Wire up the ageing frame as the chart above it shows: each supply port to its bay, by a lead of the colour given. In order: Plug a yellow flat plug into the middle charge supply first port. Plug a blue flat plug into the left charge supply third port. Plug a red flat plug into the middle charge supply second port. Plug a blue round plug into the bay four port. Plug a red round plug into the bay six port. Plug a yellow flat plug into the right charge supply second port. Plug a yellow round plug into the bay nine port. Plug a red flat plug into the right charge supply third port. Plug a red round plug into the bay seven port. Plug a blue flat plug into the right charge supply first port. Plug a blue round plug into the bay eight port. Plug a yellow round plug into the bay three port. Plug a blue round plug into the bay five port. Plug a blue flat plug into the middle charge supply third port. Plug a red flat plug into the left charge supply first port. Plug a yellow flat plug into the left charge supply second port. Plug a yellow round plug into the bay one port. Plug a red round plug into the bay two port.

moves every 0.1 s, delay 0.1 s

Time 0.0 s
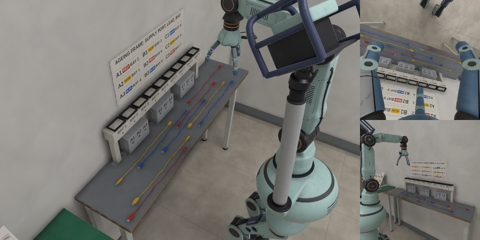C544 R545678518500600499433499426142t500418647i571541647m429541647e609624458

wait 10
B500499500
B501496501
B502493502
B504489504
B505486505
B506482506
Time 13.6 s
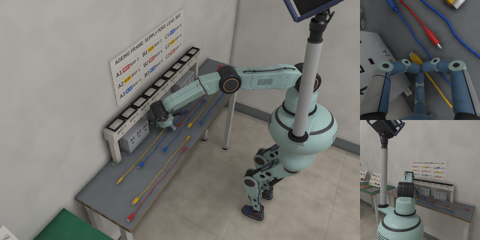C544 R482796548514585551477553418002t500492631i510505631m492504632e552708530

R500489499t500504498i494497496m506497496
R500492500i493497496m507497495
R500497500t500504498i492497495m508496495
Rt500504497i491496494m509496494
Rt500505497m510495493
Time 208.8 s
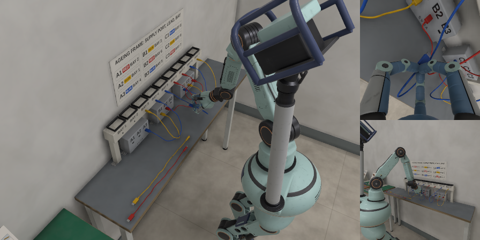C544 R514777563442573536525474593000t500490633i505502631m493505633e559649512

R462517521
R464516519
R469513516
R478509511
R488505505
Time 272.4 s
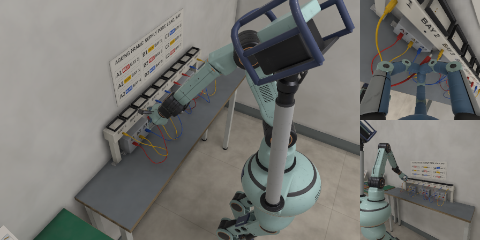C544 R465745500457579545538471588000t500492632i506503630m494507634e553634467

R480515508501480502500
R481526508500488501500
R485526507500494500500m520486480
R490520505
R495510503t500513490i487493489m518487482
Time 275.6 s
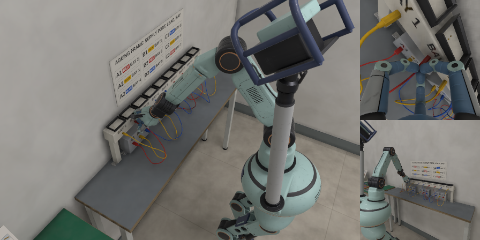C544 R451756506448578534518472594012t500485632i512507631m488507632e541642473

Rt500496500m495502501
hold
Rt500501500m501500500
Rm501500500
hold
R501499499
R503496498
R504489498
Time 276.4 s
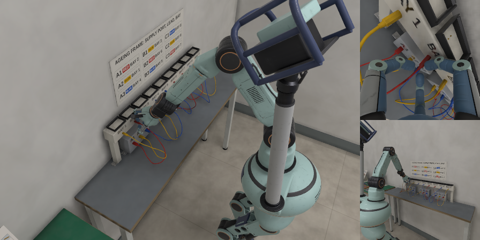C544 R451756506448578534518472594021t500481633i516509633m484509632e542641473

R505481497
R508471495
R511464491
R517467481501499501500
R523476471502498502500t500497500i503502500m498501500
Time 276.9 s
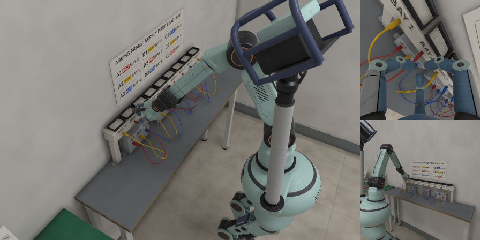C544 R456741502447578534518471594021t500481633i516509633m484509632e555633469

R527487464503498502500
R529495459503498503500t500495500i505503500m495503500
R530499456503497504500
R530500457503497503500t500495500i504503500m495503500
R528500459503498503500i503502500
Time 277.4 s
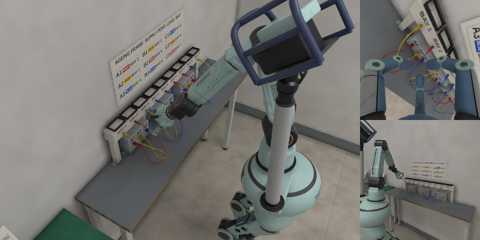C544 R469736483442573536516467593030t500477633i520511633m480511632e568628464

R526499462502498503500t500495500i504502500m496502500
R520500471502498502500t500496500i504502500m496502500
R513500482501499501500
R505501492
R501500498
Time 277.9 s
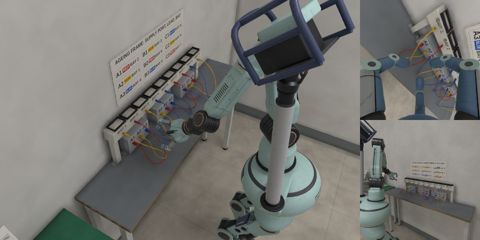C544 R482735465437568537515463592043t500470633i525515633m474515633e575626462

R500500500500500500500
hold
hold
hold
hold
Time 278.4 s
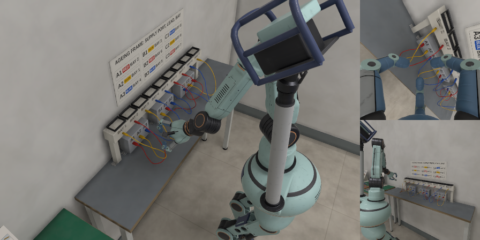C544 R482735465437568537515463592044t500470633i526515633m474515633e575626462

hold
hold
hold
hold
hold
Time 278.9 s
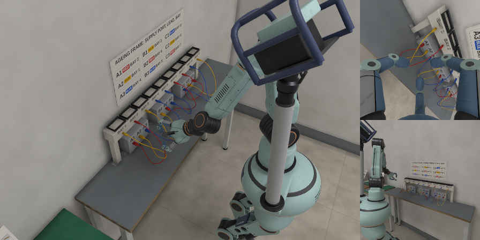C544 R482735465437568537515463592044t500470633i526515633m474515633e575626462

done
